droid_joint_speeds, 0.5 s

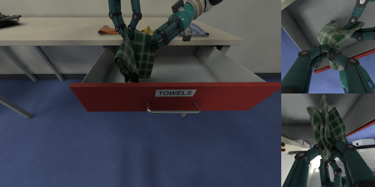R joints 98 51 -94 70 -20 58 -6, 545 -40 830, -22 79 -57, -97 -23 5, 0, tips 0 -12 147, 12 5 148, -12 6 148. L joints 108 42 -78 87 -88 86 -50, 530 44 871, 1 0 -100, -48 -88 -1, 0, tips 0 9 147, 12 -6 147, -12 -6 147. Torso joints 413. Base. Head 0 46. Camera 181 0 944, 70 0 -72, 0 -100 0

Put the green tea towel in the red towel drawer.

[0.19, 0.21, -0.15, 0.43, -0.15, -0.32, 0.29, 1.00, 0.000, 0.000, 0.000, 0.000, 0.000, 0.000, 0.000, 0.000, 0.000, 0.00, -0.01, 0.02, 0.05, 0.00, 0.02, -0.55, 1.00, 0.000, 0.000, 0.000, 0.000, 0.000, 0.000, 0.000, 0.000, 0.000, 0.000, 0.000, 0.000, 0.000, 0.00, 0.00]
